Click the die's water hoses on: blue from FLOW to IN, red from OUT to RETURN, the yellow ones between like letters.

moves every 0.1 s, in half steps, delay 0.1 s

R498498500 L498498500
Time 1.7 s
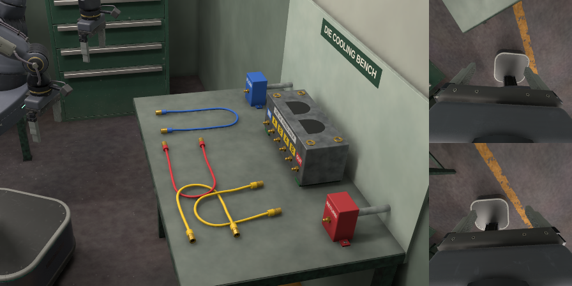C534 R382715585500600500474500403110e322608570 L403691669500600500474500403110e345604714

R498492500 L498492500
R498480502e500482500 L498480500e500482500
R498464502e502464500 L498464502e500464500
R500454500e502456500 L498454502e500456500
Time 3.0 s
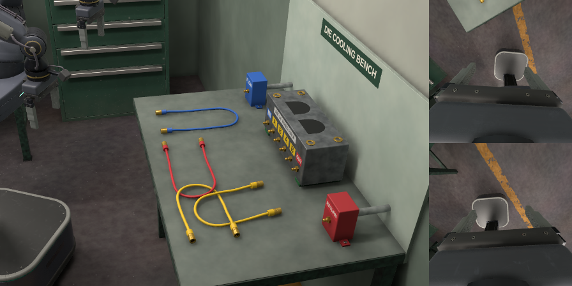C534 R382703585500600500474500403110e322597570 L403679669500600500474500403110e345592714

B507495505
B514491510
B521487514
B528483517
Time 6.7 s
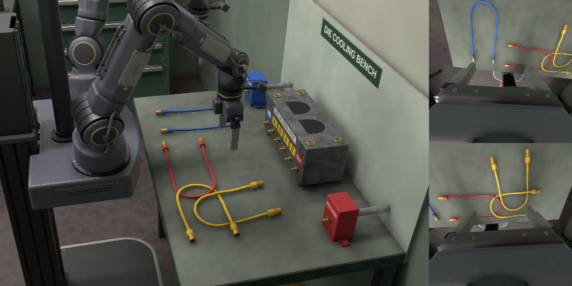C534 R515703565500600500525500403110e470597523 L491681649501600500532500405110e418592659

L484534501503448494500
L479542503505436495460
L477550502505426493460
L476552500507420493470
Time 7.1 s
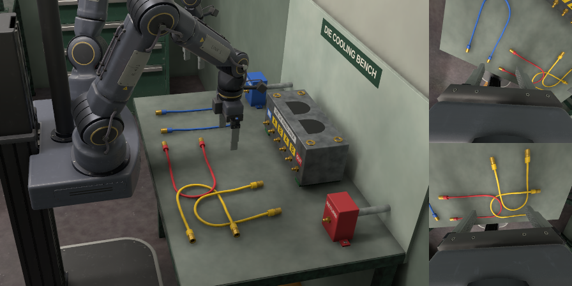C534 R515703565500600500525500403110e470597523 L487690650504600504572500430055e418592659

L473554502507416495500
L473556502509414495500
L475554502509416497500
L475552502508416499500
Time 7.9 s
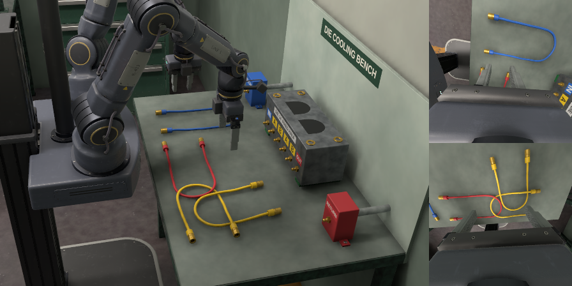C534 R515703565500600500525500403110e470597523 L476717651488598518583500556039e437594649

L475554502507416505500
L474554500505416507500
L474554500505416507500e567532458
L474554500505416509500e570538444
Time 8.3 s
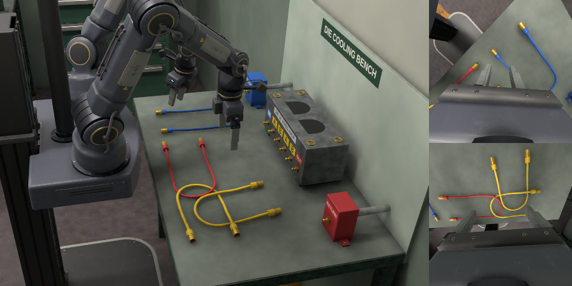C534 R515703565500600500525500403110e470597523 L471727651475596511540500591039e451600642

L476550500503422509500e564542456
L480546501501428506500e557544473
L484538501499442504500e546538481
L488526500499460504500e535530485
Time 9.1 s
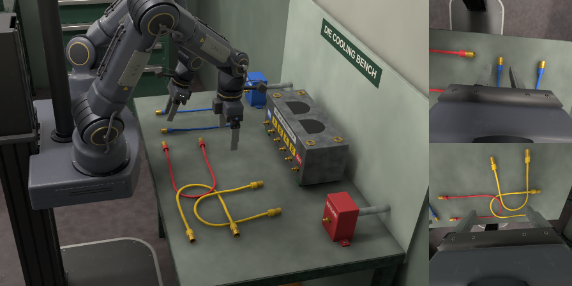C534 R515703565500600500525500403110e470597523 L466740651467594492476500597039e467612632

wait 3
L498498500
hold
L496498499
hold
hold
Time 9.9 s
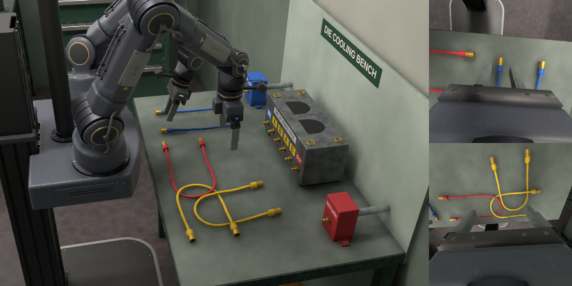C534 R515703565500600500525500403110e470597523 L465740651467594492476500597039e466612632

L500516500e517518495
L500534500e532534489
L500548502e539544498
L500552502498500500500
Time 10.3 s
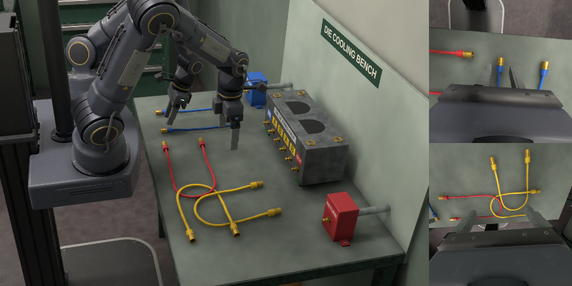C534 R515703565500600500525500403110e470596523 L466746651467594492476500597039e472618631

L500548500
L500538500
L498520500
L498506500
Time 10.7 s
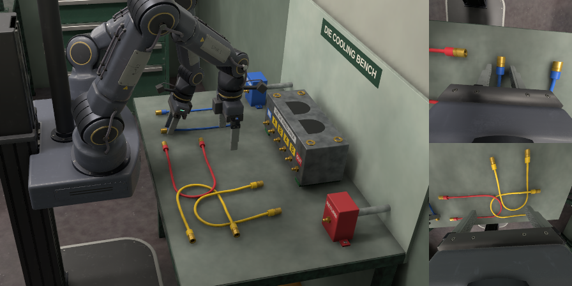C534 R515703565500600500525500403110e470596523 L466755651467594491476500597039e477625634

hold
L498498500500500500470
hold
hold
hold
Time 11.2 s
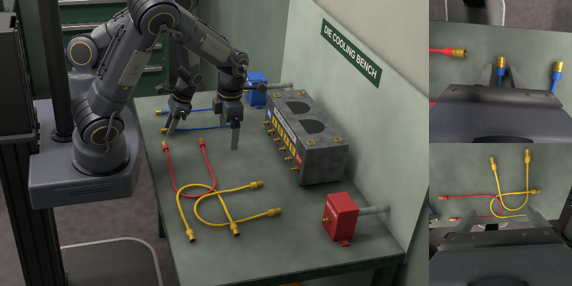C534 R515703565500600500525500403110e470596523 L466755651467594491476500597018e477625634

hold
hold
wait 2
L498476500
L498452500
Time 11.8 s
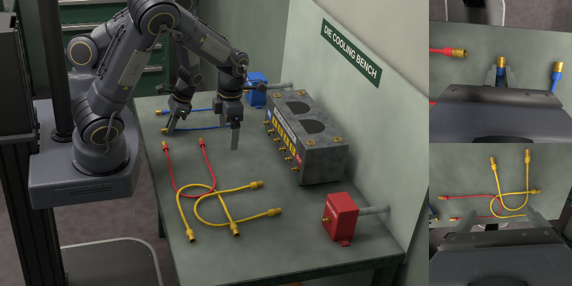C534 R515703565500600500525500403110e470596523 L466753651467594491476500597017e476623634

L498430502500502500500
L499420508500508500500
L502420527500524500500
L505436547502544500500
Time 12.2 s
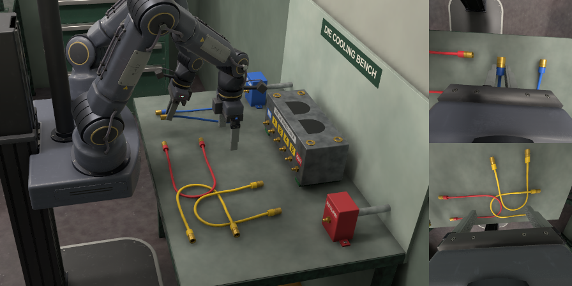C534 R515703565500600500525500403110e470596523 L466737654467594494485501599017e466611630

L505464568502564502500
L507486584500578502500
L508498588500580500500
L510500591500582498500e494498538
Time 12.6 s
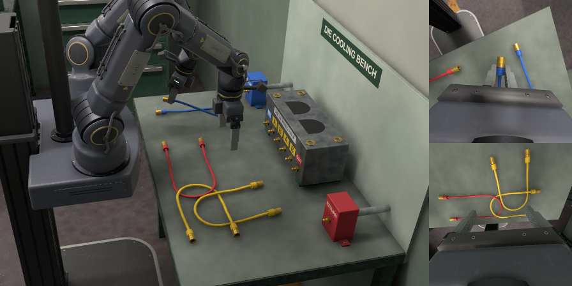C534 R515703565500600500525500403110e470596523 L468732671467594512538501593017e463609633

L508500590502584498500e491496543
L508500590502584498500
L510498589500584500500
L512498589500586500500
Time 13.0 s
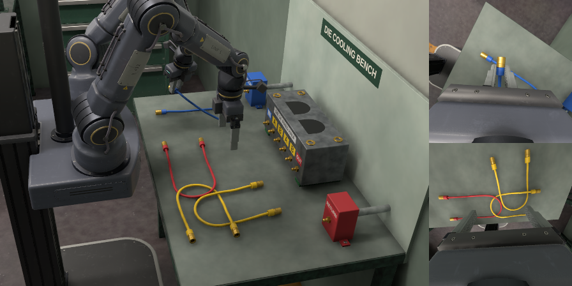C534 R515703565500600500525500403110e470596523 L470732691482594530586501551017e460607644

L520500580500588498500
L531500570500592498500
L557498548500596500500
L580496521500596500500
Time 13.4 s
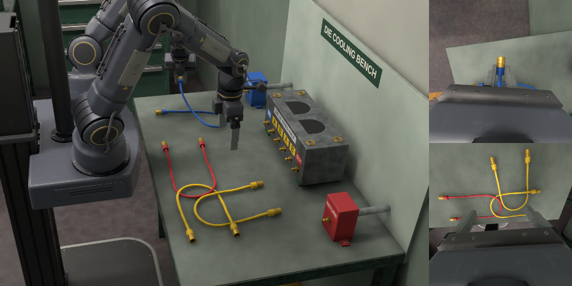C534 R515703565500600500525500403110e470596523 L478733706505594534599501484017e454607659

L587496502500590500500
L588498494500586498500
L588500492500584498500
L588502492498582500500
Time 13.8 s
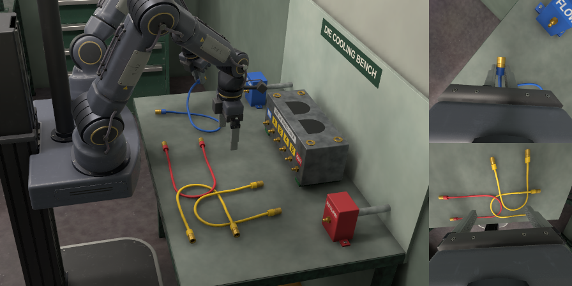C534 R515703565500600500525500403110e470596523 L498733706525594524567501426017e446610674

L592512496498576500500
L593528501500566500500
L575540502500542500500
L552544504498518500500
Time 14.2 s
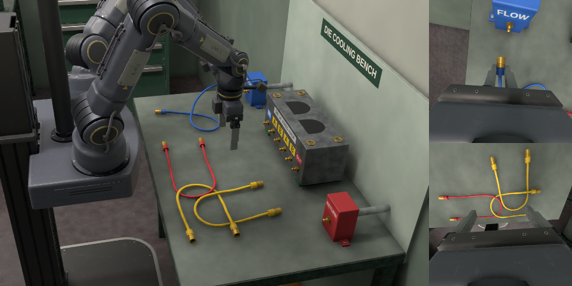C534 R515703565500600500525500403110e470596523 L518739707533594509526500403017e445625691

L534538503
L520528501
L510514500
hold
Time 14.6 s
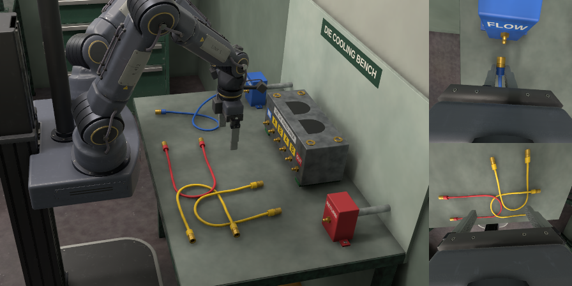C534 R515703565500600500525500403110e470596523 L522745707533594508525500403017e450632693

hold
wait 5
L505496497502502500500
L511496498502504498500
L516498501
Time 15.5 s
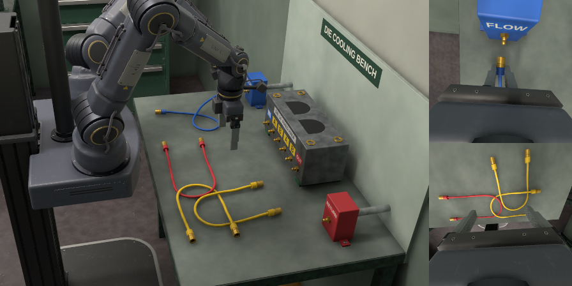C534 R515703565500600500525500403110e470596523 L524745707533594509524501403017e450632693

L520498503500502500500
L520498501
L518496503
L515498504
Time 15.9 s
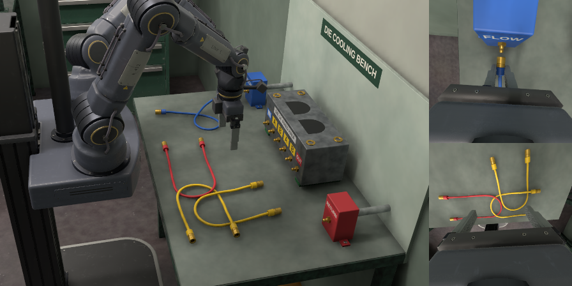C534 R515703565500600500525500403110e470596523 L528745708533594508523500403017e452635693

L516498503e505518505
L516496503
L518496503
L522494503
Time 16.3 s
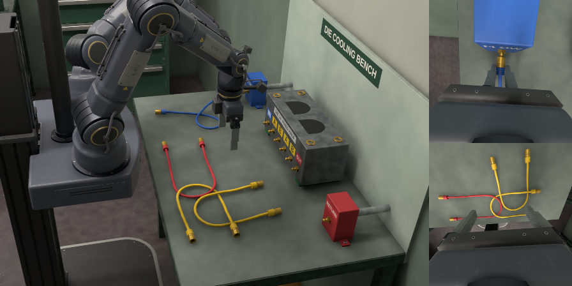C534 R515703565500600500525500403110e469597523 L530745709532594508523501403017e453638694

L528494504
L534494505
L537492508
L537492508
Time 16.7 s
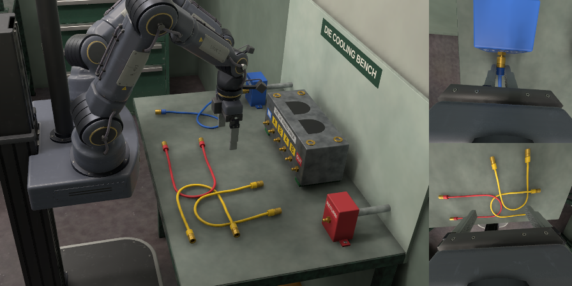C534 R514703565500600500525500403110e470597523 L531745709530595507523500403017e454640693

L532494505
L520494503
L510494500
L500496498
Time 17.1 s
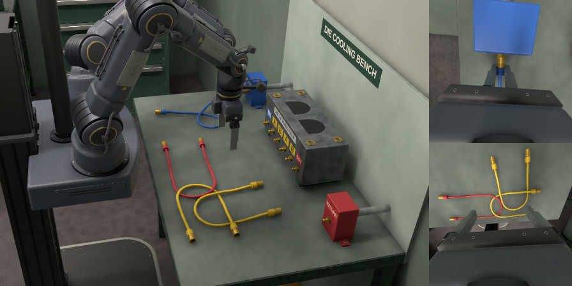C534 R515703565500600500525500403110e470597523 L532745709531595508523501403017e454639693

L491496494
L491496492
hold
hold
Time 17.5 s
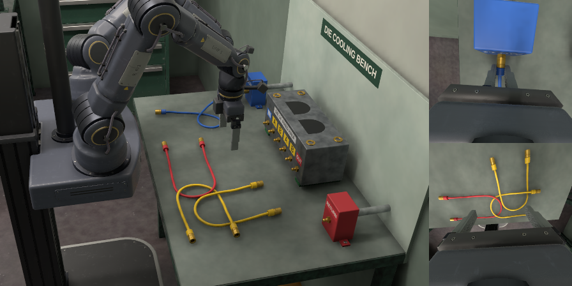C534 R515703565500600500525500403110e469597523 L532745709533594509524501403017e454638693

hold
L495496495
L499496496498500500518
hold
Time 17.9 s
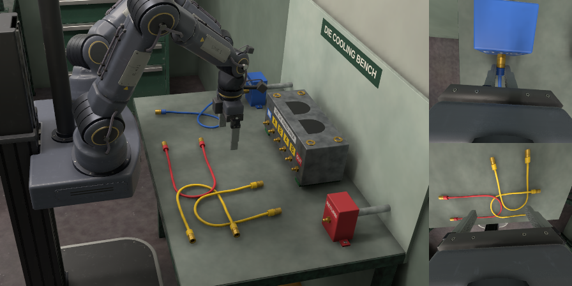C534 R515703565500600500525500403110e469597523 L532745709534594509524501403017e454638693

L499496496
hold
hold
L498498500
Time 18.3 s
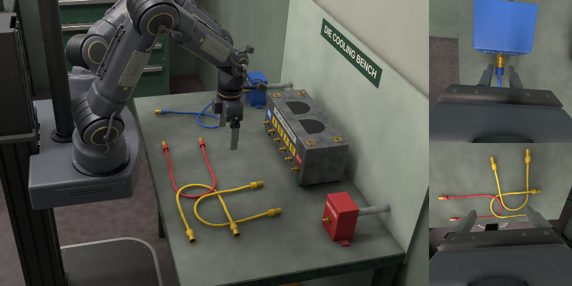C534 R515703565500600500525500403110e469597523 L532745709534594508524500403035e454638693

L498496500
L494484497
L488470496
L485460494
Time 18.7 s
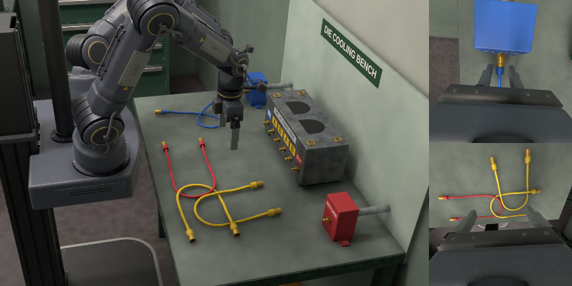C534 R515703565500600500525500403110e469597523 L531742709534594508524500403035e452636693

L481456493502496500500
L475462492500488500500
L469474491500476500500
L460488485500458500500
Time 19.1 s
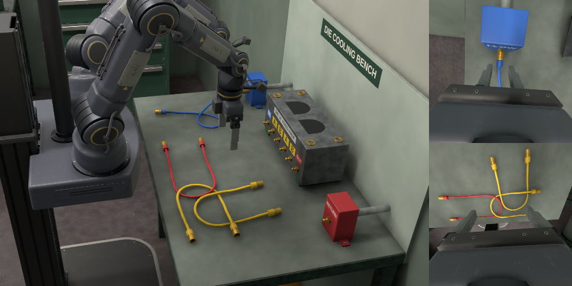C534 R515703565500600500525500403110e469597523 L526734707533594512533500406035e449627689

L451500480500442500504
L441504478500430500500
L434504479500422500500
L432504479500418500500e540472417
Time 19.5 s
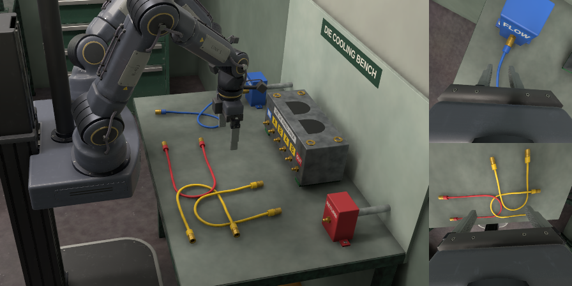C534 R515703565500600500525500403110e469597523 L516735704525594524569500428035e456616672

L431506477500416500500e535482422
L431506477500418500500e531492430
L429506476500416500500
L431506477500418500500
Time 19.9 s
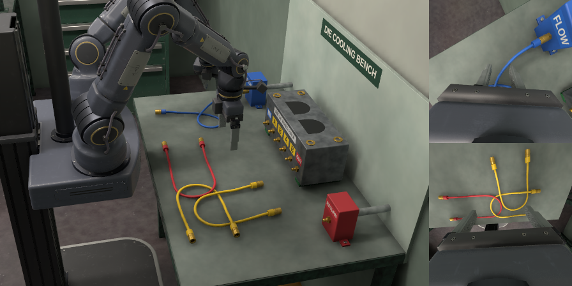C534 R515703565500600500525500403110e469597523 L501736699506594534599500483039e463613656

L431506477500418500500
L431506477498418500500
L433506477498420500500
L433506475500420500500
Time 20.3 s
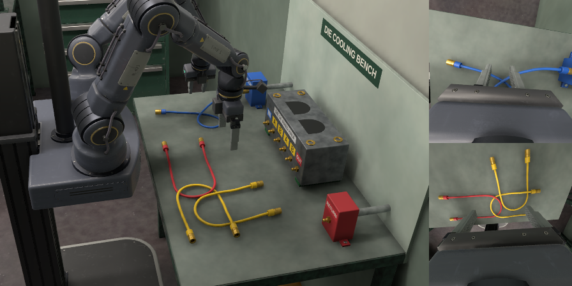C534 R515703565500600500525500403110e469597523 L486737694486594531590499544039e465614650

L431506475500418500500
L431506475500418500500
L433504477500420500500e495500519
L437504478498424500500
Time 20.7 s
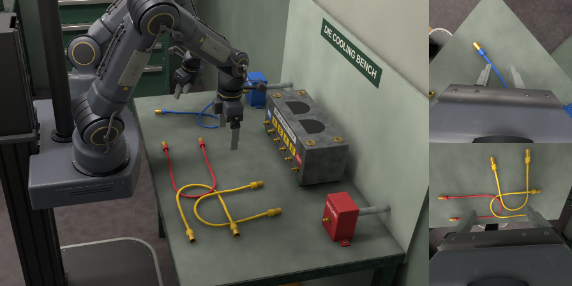C534 R515703565500600500525500403110e470597523 L471739688470594517547499588039e465614651

L441504478498430500500
L452504482500444500500
L466502486500460500500
L479500493500476500500
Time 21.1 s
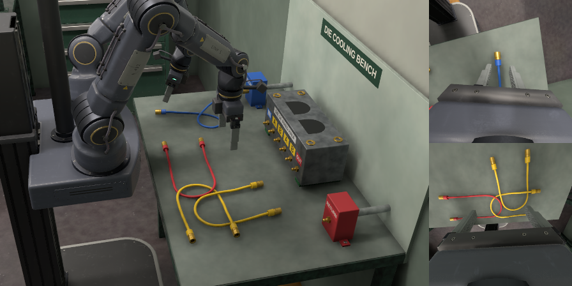C534 R515703565500600500525500403110e470596523 L460740684466594501500499600039e463613655

L490500496500490500500
L494500497500496500500
hold
hold
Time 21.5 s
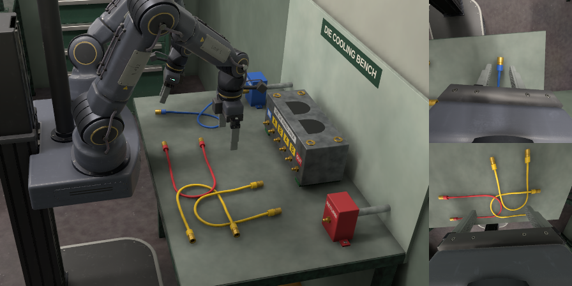C534 R515703565500600500525500403110e470596523 L458740683466594498491499600039e463613656

L500498500
L500500500
L500514500
L500532500498500500500
L500546502
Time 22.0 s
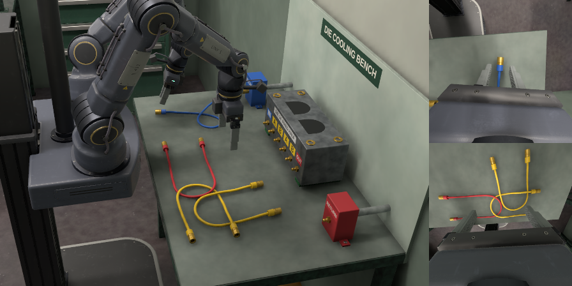C534 R515703565500600500525500403110e470596523 L458744683466594497492500600039e465616657

L500552502
L498548500500502500500
L498536498
L500518498
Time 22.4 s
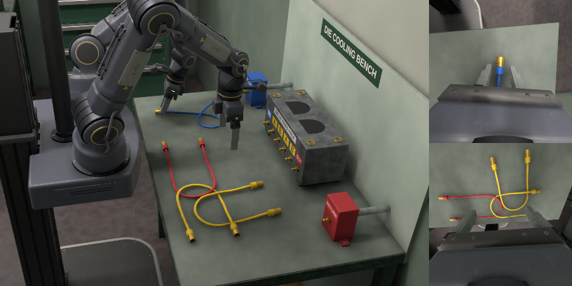C534 R515703565500600500525500403110e470596523 L458755683466594497492500600039e471625660

L498504500
hold
L498498500500500500470
hold
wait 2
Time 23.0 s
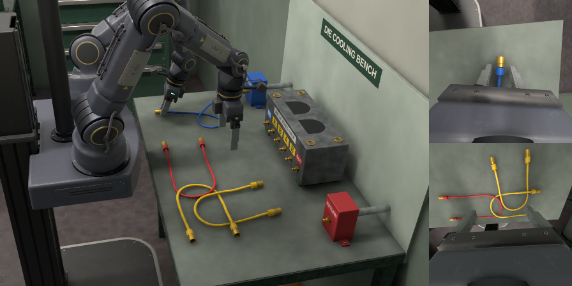C534 R515703565500600500525500403110e470596523 L458755683466594497492500600039e471625661

hold
hold
hold
hold
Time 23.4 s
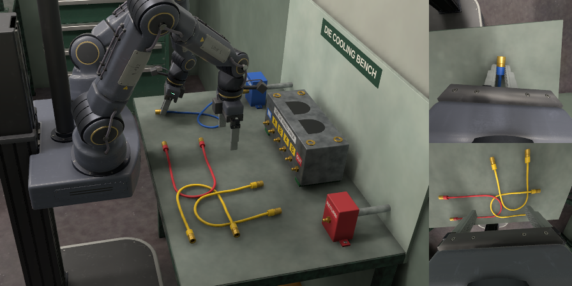C534 R515703565500600500525500403110e470596523 L458755683466594497492500600017e471625661

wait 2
L498480500
L498456498
L499434496
L501424492500504500500e457442475
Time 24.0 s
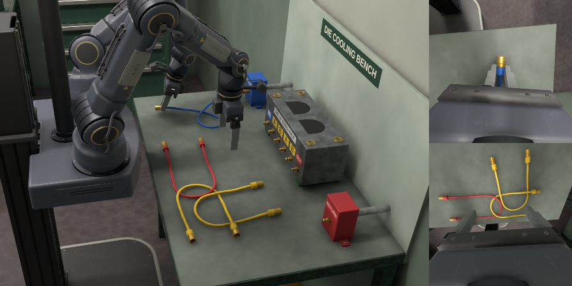C534 R515703565500600500525500403110e470596523 L458746683466594497492500600017e467618658

L506422473500522500500e454438458
L514430450500544500500
L522456427500562502500
L528484415500572502500
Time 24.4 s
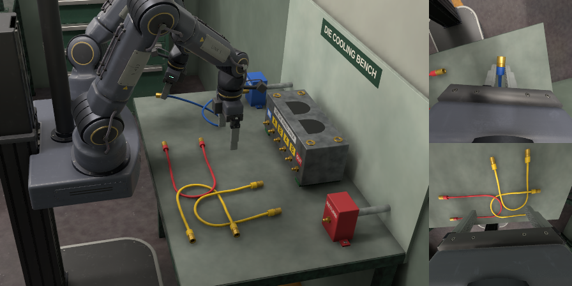C534 R515703565500600500525500403110e470597523 L461733673467594507523500597017e459606645

L531496410500576500500
L529498407500578498500
L527498407498576498500
L531500410498578500500e485496429
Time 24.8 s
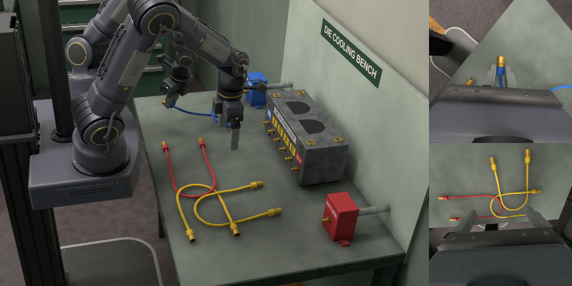C534 R515703565500600500525500403110e470597523 L468732653477594525573500569017e457604625

L546500414500590500500e484500433
L563498425500600500500e486502445
L581498452498604500500e496504473
L594498481498602500500e507506505
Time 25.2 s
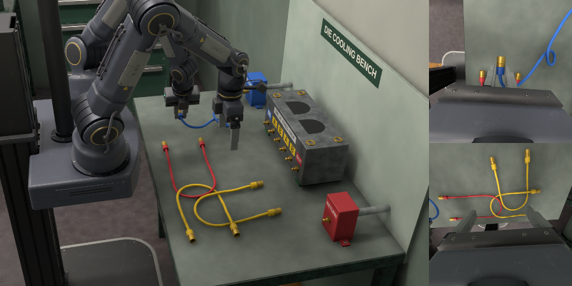C534 R515703565500600500525500403110e470596523 L482732638499594535600500503017e454604613

L601498504498592498500e519508531
L596498519498582498500e524508550
L595498525498580498500e526510567
L593498525498576498500
